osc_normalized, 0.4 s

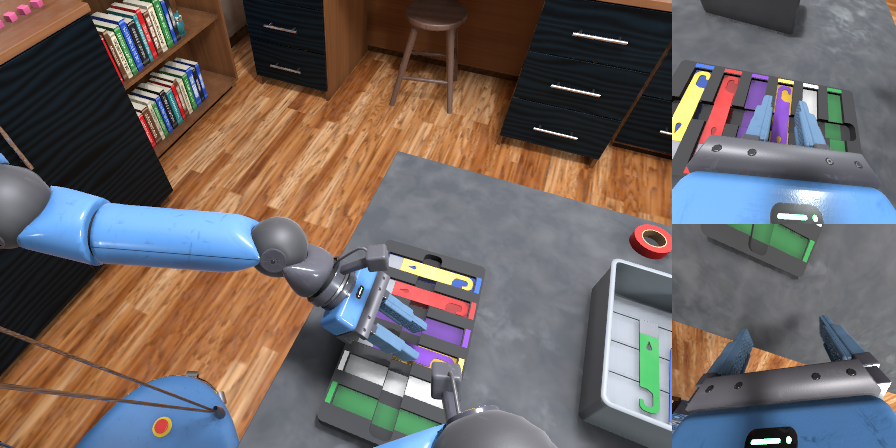R 468 -316 124, 0 0 -100, 96 -28 0, 94. L 567 -130 56, 55 -61 -57, -75 -67 0, 33. Camera 381 -310 616, 26 57 -78, 89 -45 -3

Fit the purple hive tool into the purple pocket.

[0.000, 0.000, 0.000, 0.000, 0.000, 0.000, -1.00, -0.008, -0.006, -0.017, 0.000, 0.000, 0.000, 0.29]
